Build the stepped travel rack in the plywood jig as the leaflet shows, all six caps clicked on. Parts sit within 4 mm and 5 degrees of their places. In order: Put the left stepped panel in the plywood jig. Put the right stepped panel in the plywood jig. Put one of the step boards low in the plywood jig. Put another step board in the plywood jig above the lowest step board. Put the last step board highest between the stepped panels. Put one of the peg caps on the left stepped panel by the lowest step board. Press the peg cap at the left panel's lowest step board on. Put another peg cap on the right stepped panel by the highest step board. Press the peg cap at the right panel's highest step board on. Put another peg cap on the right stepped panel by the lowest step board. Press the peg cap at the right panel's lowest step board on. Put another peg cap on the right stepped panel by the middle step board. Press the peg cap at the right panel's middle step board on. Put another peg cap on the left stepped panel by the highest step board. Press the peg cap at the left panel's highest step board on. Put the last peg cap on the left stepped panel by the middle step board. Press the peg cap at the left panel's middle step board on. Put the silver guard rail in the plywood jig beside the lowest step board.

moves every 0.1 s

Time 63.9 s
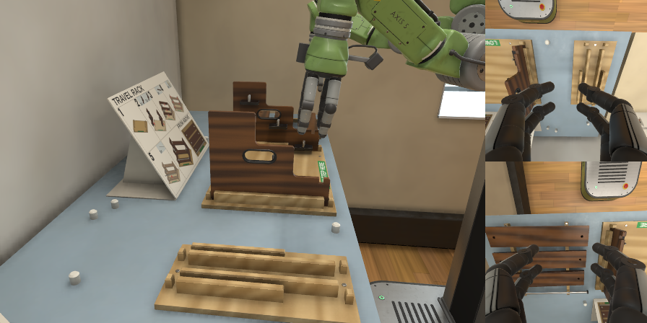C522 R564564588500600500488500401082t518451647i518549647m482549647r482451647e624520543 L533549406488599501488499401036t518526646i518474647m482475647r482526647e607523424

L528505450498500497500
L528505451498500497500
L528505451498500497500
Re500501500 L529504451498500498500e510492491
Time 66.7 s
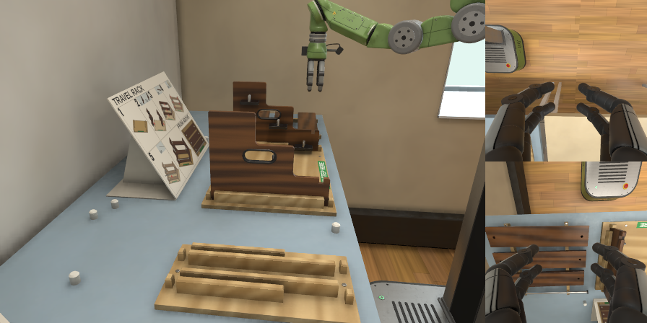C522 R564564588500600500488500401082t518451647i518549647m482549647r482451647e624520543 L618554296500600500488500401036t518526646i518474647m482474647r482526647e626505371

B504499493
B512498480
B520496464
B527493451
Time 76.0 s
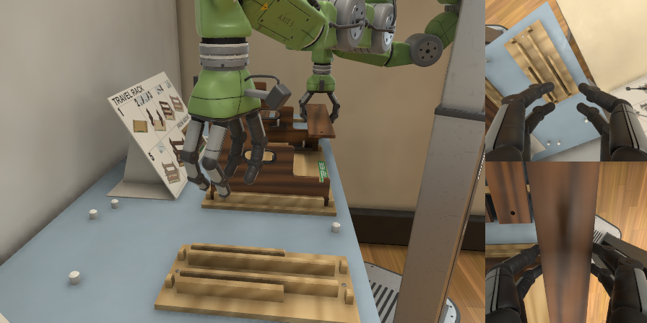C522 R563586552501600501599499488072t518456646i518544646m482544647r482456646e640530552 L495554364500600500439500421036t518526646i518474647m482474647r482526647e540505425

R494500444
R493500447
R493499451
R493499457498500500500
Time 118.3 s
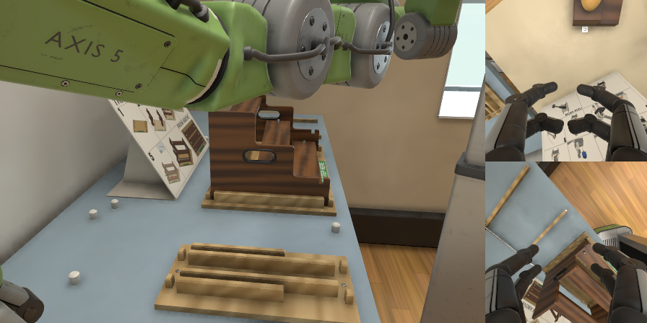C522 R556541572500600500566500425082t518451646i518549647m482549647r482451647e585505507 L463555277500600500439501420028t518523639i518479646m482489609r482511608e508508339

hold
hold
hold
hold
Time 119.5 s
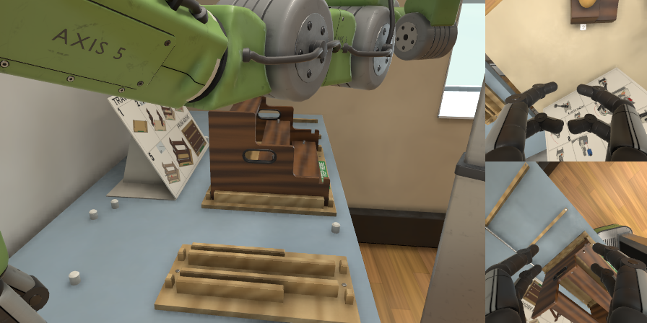C522 R556541572500600500566500425082t518451646i518549647m482549647r482451647e585505506 L462554282501600497434498425028t518523639i518479646m482489609r482511608e508510342

L492499544493516498500
L492500549492517497500
L492501551492517497500
L491503553493518498500
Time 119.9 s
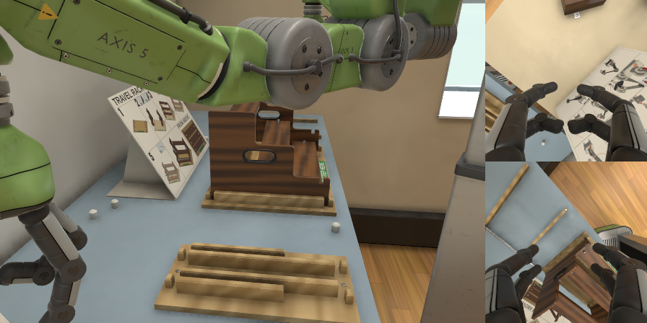C522 R556542572500600500566500425082t518451646i518549647m482549647r482451647e585505506 L458555301502599485418493443028t518523639i518479646m482489609r482511608e512516359

L490504554493518498500
L490505555493517498500
L490506555493516498500
L490509555494515499500
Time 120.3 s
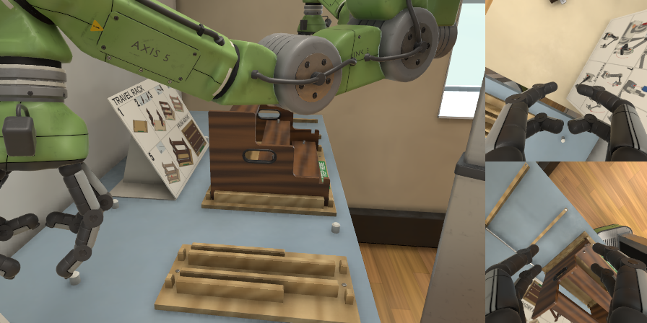C522 R556542572500600500566500425082t518451646i518549647m482549647r482451647e585505505 L453556324499596473406490466028t518523639i518479646m482489609r482511608e519521373

L489511555495513499500
L488515553496513499500
L487519550496513498500
L485524548496513497500
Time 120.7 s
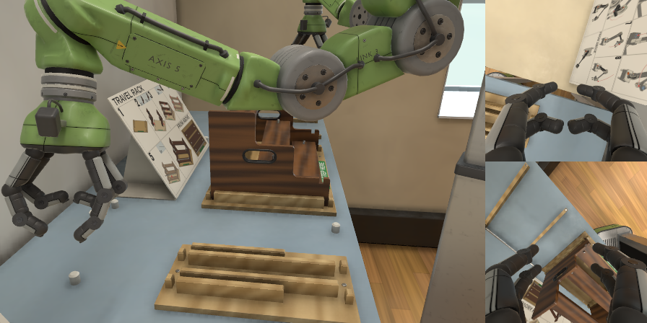C522 R556542572500600500566500425082t518451646i518549647m482549647r482451647e585505505 L447563346495594466402490486028t518523639i518479646m482489609r482511608e523525382

L484527546496513497500
L483531543496514496500
L482534541497514495500
L481537538497513495500
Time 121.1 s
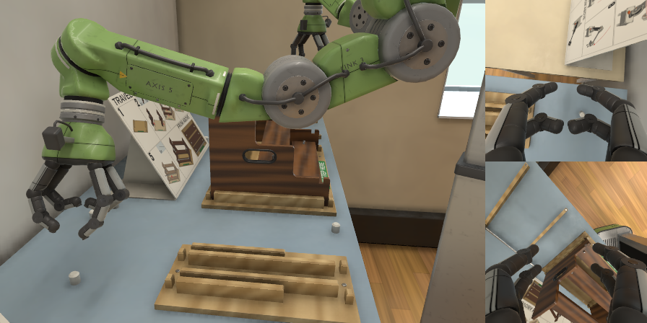C522 R556542572500600500566500425082t518451646i518549647m482549647r482451647e585505505 L440575365495592461400497506028t518523639i518479646m482489609r482511608e519529387

L481538535497513495500
L481539534496513495500
L481539533497513495500
L483537528498511496500
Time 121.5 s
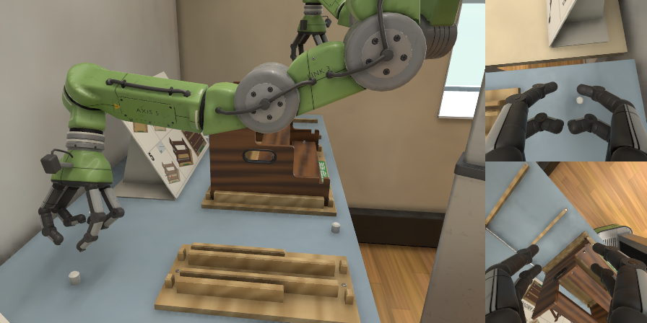C522 R556542572500600500566500425082t518451646i518549647m482549647r482451647e585505505 L431592380495590457403506524028t518523639i518479646m482489609r482511608e510533392

L486534522498508497500
L491531513499505499500
L494527506
L498517501501501500500
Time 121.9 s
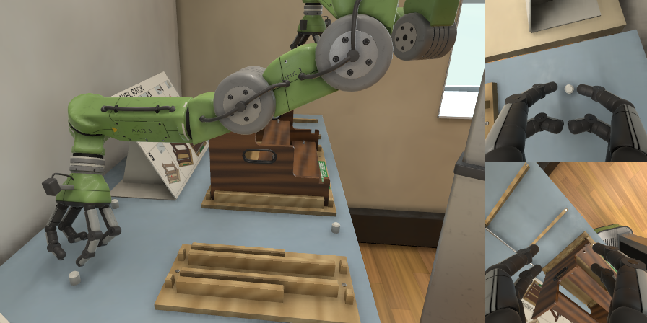C522 R556542572500600500566500425082t518451646i518549647m482549647r482451647e585505505 L426605386495589455406511531028t518523639i518479646m482489609r482511608e503534396

hold
hold
hold
L500499499
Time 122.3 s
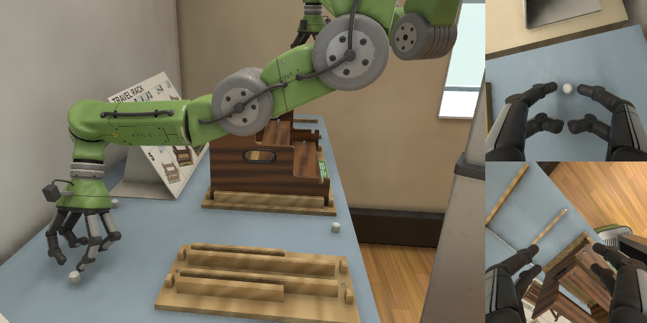C522 R556542572500600500566500425082t518451646i518549647m482549647r482451647e585505505 L426607386495589455406511532028t518523639i518479646m482489609r482511608e503535396

hold
L501504499501500501500t500500499
L504511498
L505516498501500501500
L503516499t500499499
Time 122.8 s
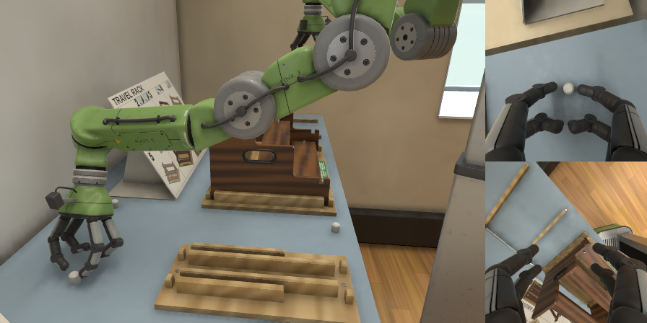C522 R556542572500600500566500425082t518451646i518549647m482549647r482451647e585505505 L427611386494590456406509532028t518523639i518479646m482489609r482511608e504536395

L501512500500500501500
Lt500499499
L501501499t500499499
hold
hold
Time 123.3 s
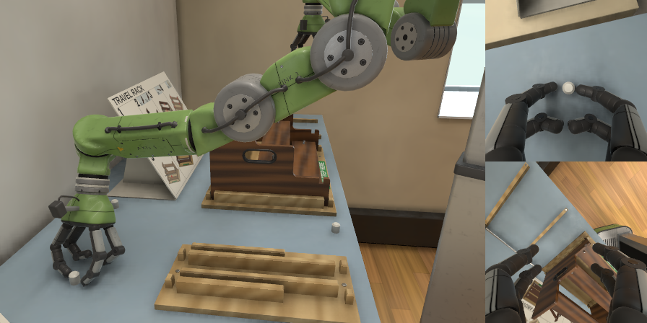C522 R556542572500600500566500425082t518451646i518549647m482549647r482451647e585505505 L427614386493590456406509532026t518521637i518479646m482489609r482511608e504537396

hold
hold
L500500499
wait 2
L501499499
hold
Li500503501
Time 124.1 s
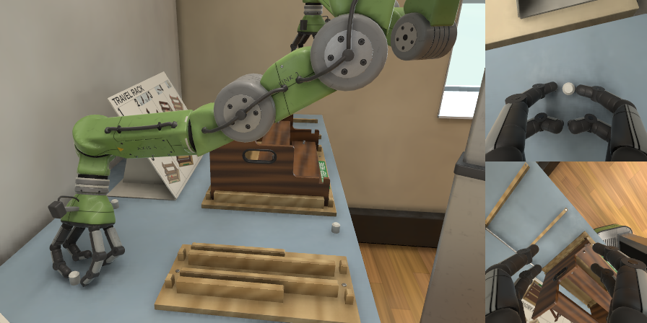C522 R556542572500600500566500425082t518451646i518549647m482549647r482451647e585505505 L427614386493590456406509532026t518521637i518479646m482489609r482511608e504537395

Li500508498
hold
Li500508497
Li500508497
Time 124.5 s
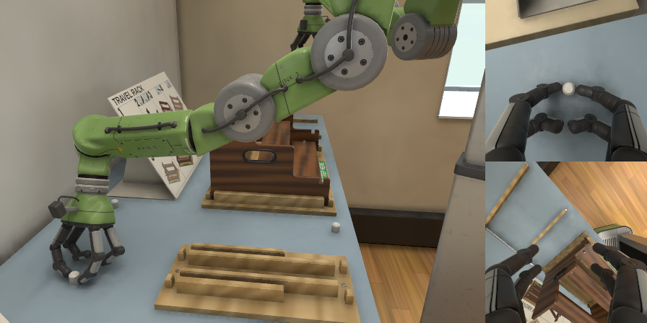C522 R556542572500600500566500425082t518451646i518549647m482549647r482451647e585505505 L427614386493590456406509532019t518521637i518486645m482489609r482511608e504537395

Li500508497
Li500508497
Lt500499499i500507497
Li500507497
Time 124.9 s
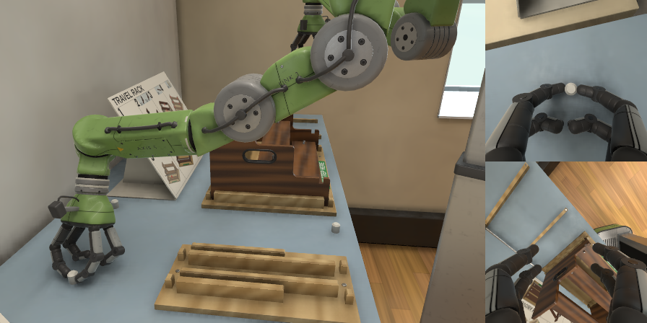C522 R556542572500600500566500425082t518451646i518549647m482549647r482451647e585505505 L427614386493590456406509532014t518522637i518492643m482489609r482511608e504537395

Li500507497
Lt500498498
Lt500497498
Lt500496498i500506497
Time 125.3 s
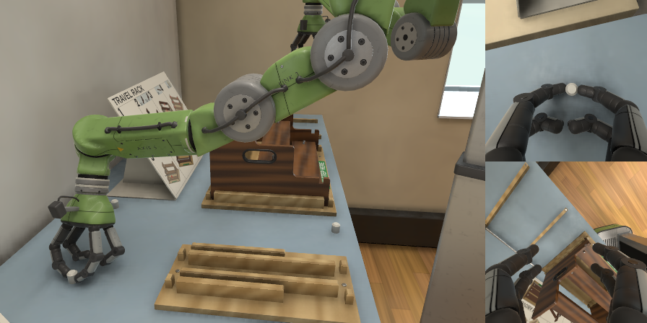C522 R556542572500600500566500425082t518451646i518549647m482549647r482451647e585505505 L427614386493590456406509532013t518523636i518493642m482489609r482511608e504537395

L501497499
L501485500
L503471502
L508463510501502501500
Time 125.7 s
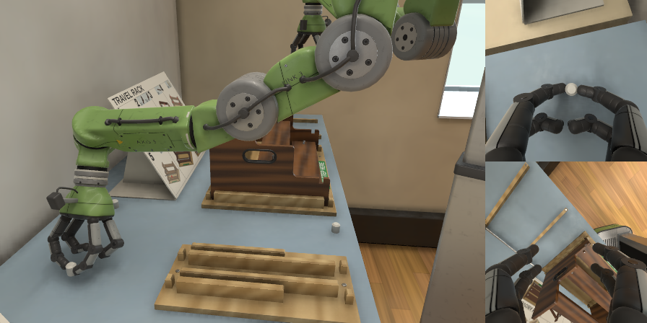C522 R556542572500600500566500425082t518451646i518549647m482549647r482451647e585505505 L427608386493590456406508532013t518522636i518493642m482489609r482511608e506536395

L515462518501503503500
L522462526502504504500
L525462530502504504500
L526463532502504504500
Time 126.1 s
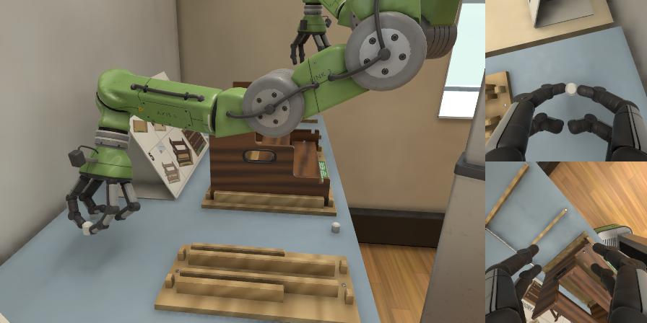C522 R556542572500600500566500425082t518451646i518549647m482549647r482451647e585505505 L435592396485590459407502538013t518522636i518493642m482489609r482511608e517535395

L526463532502504504500
L526463532502505504500
L526463533503505504500
L527464533503505504500
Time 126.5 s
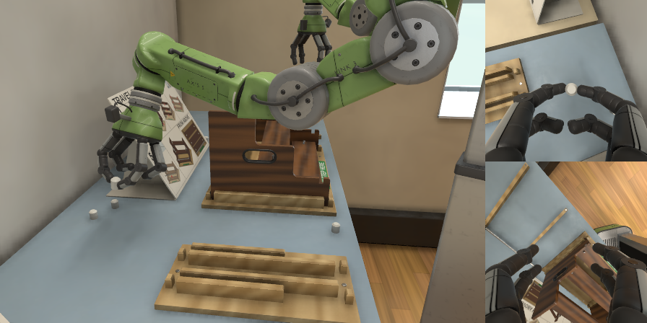C522 R556542572500600500566500425082t518451646i518549647m482549647r482451647e585505505 L445577410476590464410493544013t518522636i518493642m482489609r482511608e527532395

L527464533503505504500
L528465533503504504500
L529467534503504503500
L531470534504504503500e507491503
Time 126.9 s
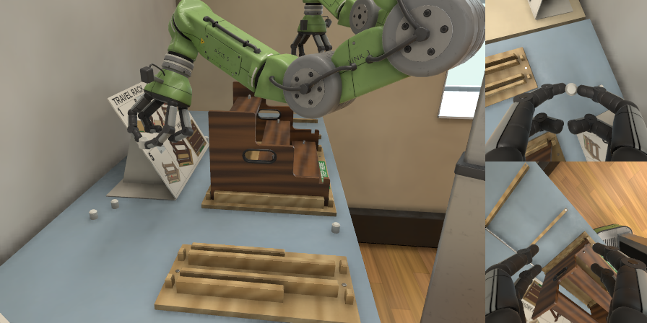C522 R556542572500600500566500425082t518451646i518549647m482549647r482451647e585505505 L456562425467589469414485550013t518522636i518493642m482489609r482511608e533527395

L532473535505505503500e507495503
L534477536506505502500e506498503
L536479536507504502500e505497504
L538483536508504501500e505497504
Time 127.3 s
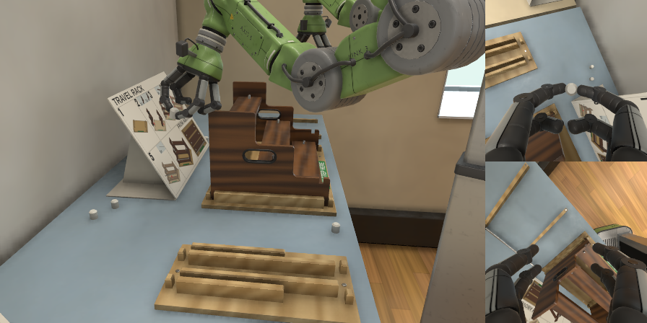C522 R556542572500600500566500425082t518451646i518549647m482549647r482451647e585505506 L470552440461590479419477554013t518522636i518493642m482489609r482511608e536526396

L539486537509504501500e505497504
Re500499501 L540491537509504501500e505501506
L541496536509504500500
L543500534509504499500
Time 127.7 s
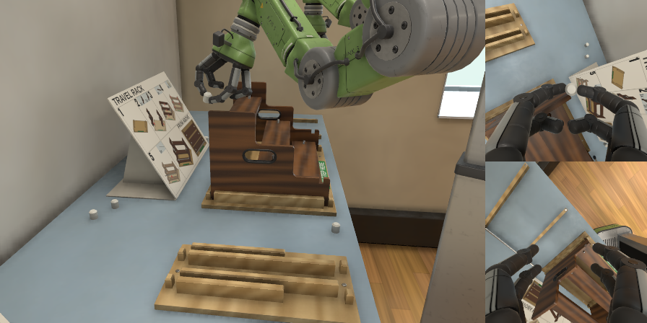C522 R556542572500600500566500425082t518451646i518549647m482549647r482451647e585504505 L486547457458590493423469555013t518522636i518493642m482489609r482511608e538526398

L545503531508504498500
L547510527506503497500
L548515522503503497500
L549521514498503496500e507499503
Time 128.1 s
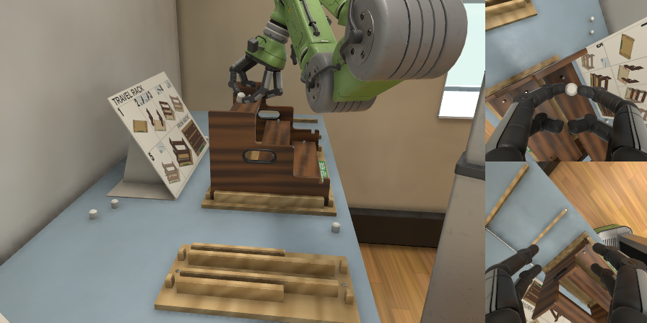C522 R556542572500600500566500425082t518451646i518549647m482549647r482451647e585504505 L505551469460592502425466556013t518522636i518493642m482489609r482511608e541529400

L548526507495502495500
L546531499492501494500
L544535493489501494500
L540535488487501494500
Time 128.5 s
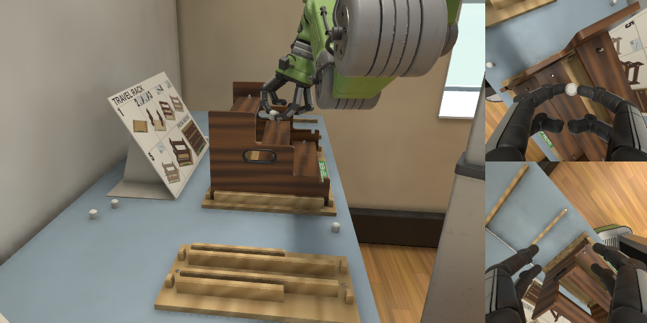C522 R556542572500600500566500425082t518451646i518549647m482549647r482451647e585504505 L525563470466594492424478561013t518522636i518493642m482489609r482511608e544527401

L538537485486501494500
L537537483485501493500
L536536483485500493500
L531532486487500495500
